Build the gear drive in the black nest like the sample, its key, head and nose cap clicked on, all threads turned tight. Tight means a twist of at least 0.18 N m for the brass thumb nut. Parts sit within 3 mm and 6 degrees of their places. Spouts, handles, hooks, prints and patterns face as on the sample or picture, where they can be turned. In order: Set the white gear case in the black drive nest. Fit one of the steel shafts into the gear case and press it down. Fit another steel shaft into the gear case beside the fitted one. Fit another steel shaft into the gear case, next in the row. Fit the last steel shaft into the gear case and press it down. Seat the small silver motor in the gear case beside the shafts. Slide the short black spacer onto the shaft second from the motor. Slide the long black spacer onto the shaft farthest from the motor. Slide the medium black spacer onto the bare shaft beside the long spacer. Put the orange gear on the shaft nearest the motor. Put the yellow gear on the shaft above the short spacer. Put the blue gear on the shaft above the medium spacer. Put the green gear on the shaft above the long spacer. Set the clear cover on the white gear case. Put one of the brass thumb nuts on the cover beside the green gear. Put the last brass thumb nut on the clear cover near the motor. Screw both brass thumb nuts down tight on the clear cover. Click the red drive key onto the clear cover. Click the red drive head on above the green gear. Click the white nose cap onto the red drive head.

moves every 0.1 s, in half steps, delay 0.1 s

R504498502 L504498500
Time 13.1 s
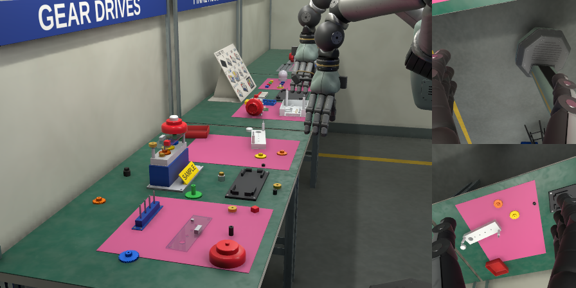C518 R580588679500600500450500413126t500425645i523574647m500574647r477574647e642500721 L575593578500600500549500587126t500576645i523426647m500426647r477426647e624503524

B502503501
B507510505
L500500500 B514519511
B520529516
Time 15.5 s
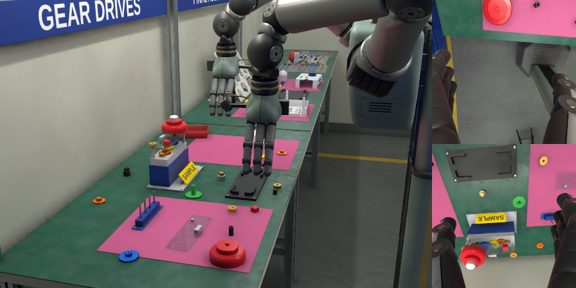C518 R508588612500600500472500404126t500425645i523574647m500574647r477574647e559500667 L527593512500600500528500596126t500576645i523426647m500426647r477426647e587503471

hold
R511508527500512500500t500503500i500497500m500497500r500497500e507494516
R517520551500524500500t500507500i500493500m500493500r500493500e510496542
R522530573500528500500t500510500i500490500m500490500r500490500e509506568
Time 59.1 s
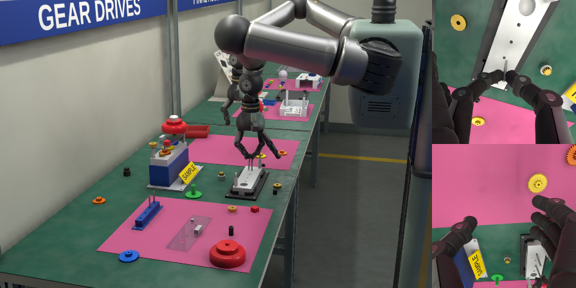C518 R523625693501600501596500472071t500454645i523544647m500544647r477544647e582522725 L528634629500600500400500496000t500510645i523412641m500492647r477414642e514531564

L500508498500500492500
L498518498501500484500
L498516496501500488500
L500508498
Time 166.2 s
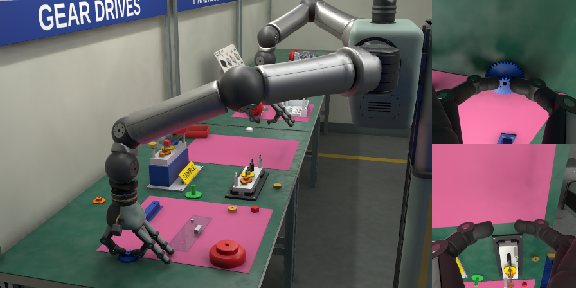C518 R545625686501600500596499471024t500478629i523602629m500520630r477603629e594526733 L447657514500600500401500514010t500516628i523402633m500488630r477405635e516554511

L506476506i500506505m500506498r500505504
L515466517498498502500i500506505r500504503
L530464537498496500500t500496499i500507505
L545468560m500507497r500502501
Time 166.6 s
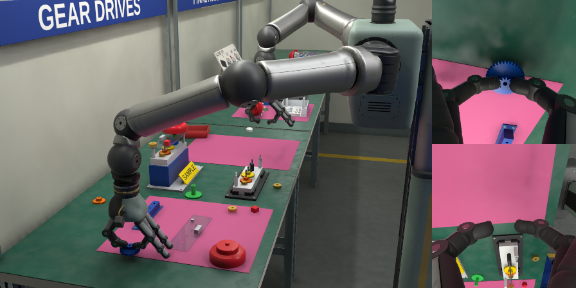C518 R545625686501600500596499471024t500478629i523602629m500520630r477603629e594526733 L450651518500600499401500512009t500516628i523408638m500489630r477410639e518549506

L556474575500496500500
L560478583
L560480585498496500500i500502501r500503502
L562482585r500505503
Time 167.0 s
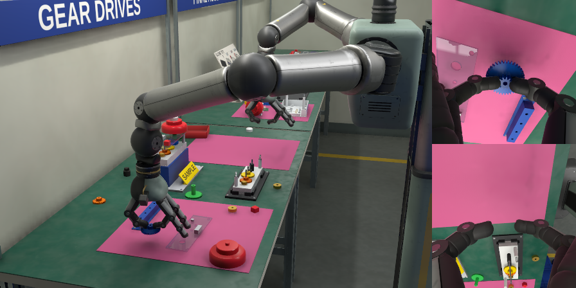C518 R545625686501600500596499471024t500478629i523602629m500520630r477603629e594526733 L462646535499600499400499510009t500516629i523412640m500489630r477411640e521545501

L562482585500498498500i500502501r500504502
L562482585500496498500i500503502r500502501
L560482583500496500500i500504502r500502501
L560484583500498500500r500503501e486482531
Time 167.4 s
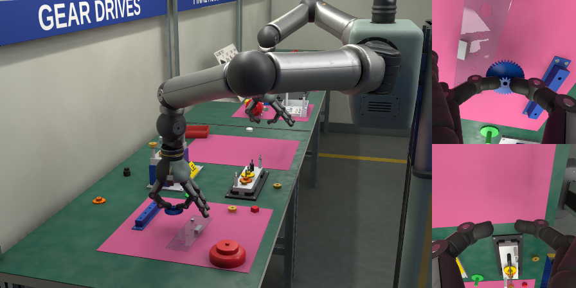C518 R545625686501600500596499471024t500478629i523602629m500520630r477603629e594526733 L475643554499600498400499507009t500516629i523415642m500489630r477416642e520544503

L562484585500498500500e480474547
L560482583498496498500i500502501e479480551
L562482585i500503501r500504501e479480557
L562484581500498500500e483474557
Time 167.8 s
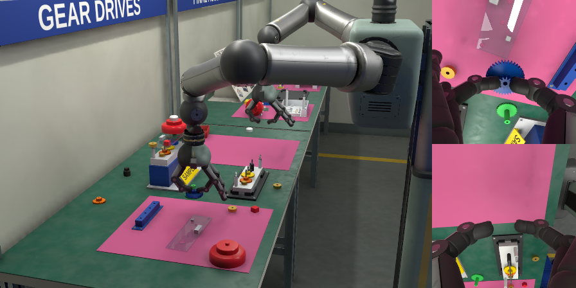C518 R545625686501600500596499471024t500478629i523602629m500520630r477603629e594526733 L488639573499600497400500505009t500516629i523418644m500489630r477420644e516539513

L560482581500496500500e483478563
L560482585500496500500i500503501r500501501e482486571
L560482585500496500500e486474579
R502500500 L562484583e492470582
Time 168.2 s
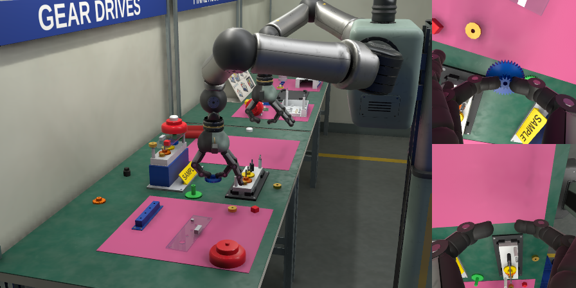C518 R545625686501600500596499471024t500478629i523602629m500520630r477603629e594526733 L502636592499600496400499502009t500516629i523422645m500489630r477422645e512533529

L560484579498498500500
L560482581500496500500
L560482581500496498500e502480586
L560484581e511472596
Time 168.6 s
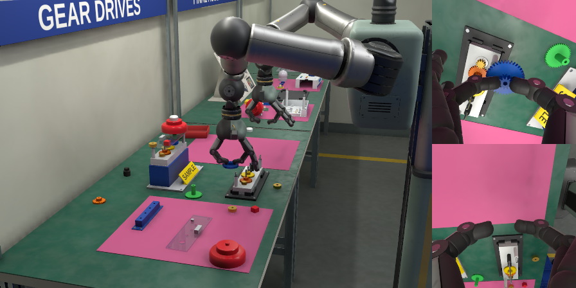C518 R545625686501600500596499471024t500478629i523602629m500520630r477603629e594526733 L515632610499600495400499500009t500516629i523422645m500489630r477423645e512529547

L558490579500498500500e512488589
L556500575500496500500
L547514562500496500500
L530530539500496500500
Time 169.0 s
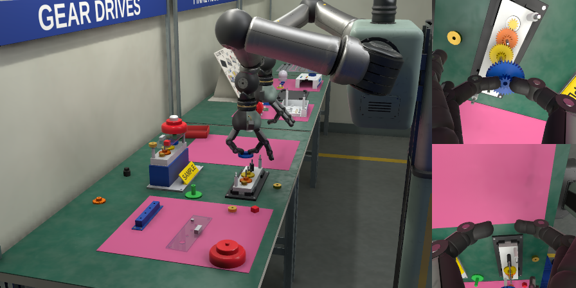C518 R545625686501600500596499471024t500478629i523602629m500520630r477603629e594526733 L527633627499600494400499497009t500516629i523422645m500489630r477423645e515529566

L515530517
L506516504
hold
hold
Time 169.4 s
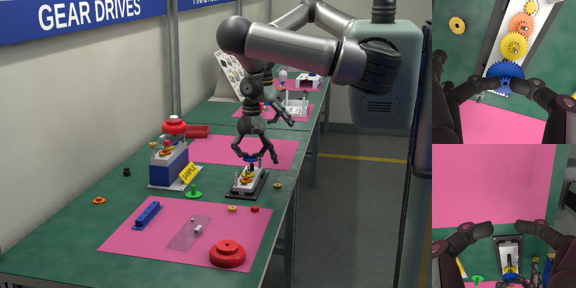C518 R545625686501600500596499471024t500478629i523602629m500520630r477603629e594526733 L528637629499600494400499496009t500516629i523422645m500489630r477423645e515532569

hold
hold
hold
L498500496
L498500494
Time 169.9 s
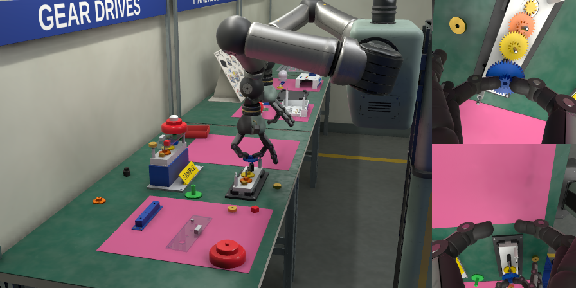C518 R545625686501600500596499471024t500478629i523602629m500520630r477603629e594526733 L528637629499600495400499496009t500516629i523422645m500489630r477423645e515532569

hold
hold
hold
L502502500
L502508500
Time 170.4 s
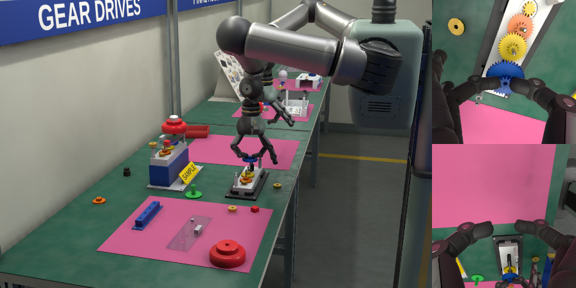C518 R545625686501600500596499471024t500478629i523602629m500520630r477603629e594526733 L528638629499600495400499496009t500516629i523422645m500489630r477423645e515533569

L502510498
L502508498
L502508498
L502508498
